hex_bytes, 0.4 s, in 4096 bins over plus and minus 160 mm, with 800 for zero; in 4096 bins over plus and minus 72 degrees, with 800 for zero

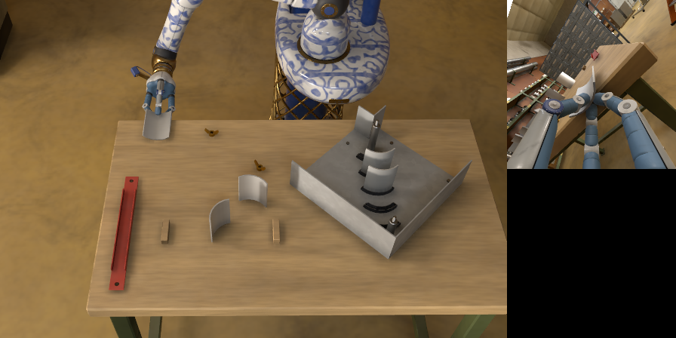R -265 1281 1204, 1 1 -100, -15 99 1, 7, tips 0 -11 147, 10 6 147, -9 6 148. Base. Camera 2141, 0 79 62, 100 -1 0

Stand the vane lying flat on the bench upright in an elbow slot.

800800800800800800FFF80088D7B275379878C8AB79A780800800800
